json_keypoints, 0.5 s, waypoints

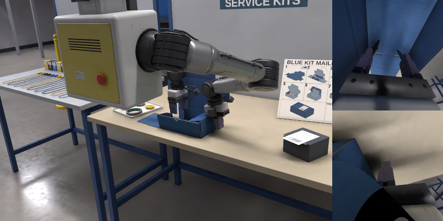R 486 -116 844, 0 -19 -98, 1 -98 19, 0. L 490 115 885, 1 1 -100, -100 1 -1, 68. Base. Camera -694 -838 1416, 71 62 -33, 64 -77 -7
{"right": {"points": [485.4, -92.9, 961.4, 485.9, -106.4, 841.7, 486.0, -126.0, 845.6]}, "left": {"points": [488.7, 113.9, 1004.7, 445.6, 115.5, 884.4, 533.9, 114.3, 885.1]}, "base": [0.0, 0.0, 0.000]}

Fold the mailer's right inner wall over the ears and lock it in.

{"right": {"points": [477.9, -91.9, 944.8, 477.6, -109.9, 825.5, 477.8, -132.6, 831.3]}, "left": {"points": [484.2, 124.5, 1019.1, 438.2, 125.2, 899.8, 526.4, 123.5, 898.4]}, "base": [-0.1, 0.0, 0.000]}
